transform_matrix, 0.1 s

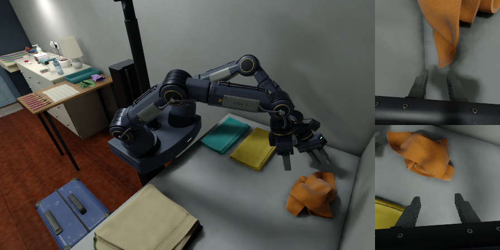R 653 42 1065, 26 10 -96, 37 -93 0, 60. L 754 284 914, 73 -9 -68, -67 9 -74, 33. Base. Camera 743 -542 1600, -56 59 -58, 76 64 -8
right matrix: 0.892 0.373 0.256 0.653 0.358 -0.928 0.103 0.042 0.276 0.000 -0.961 1.065; gripper: 0.060
left matrix: -0.124 -0.671 0.731 0.754 -0.992 0.090 -0.085 0.284 -0.009 -0.736 -0.677 0.914; gripper: 0.033
base: 0.000 0.000 0.000

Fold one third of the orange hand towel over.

right matrix: 0.892 0.373 0.255 0.653 0.358 -0.928 0.103 0.042 0.275 0.000 -0.961 1.065
left matrix: -0.261 -0.666 0.699 0.762 -0.965 0.182 -0.187 0.287 -0.003 -0.724 -0.690 0.901
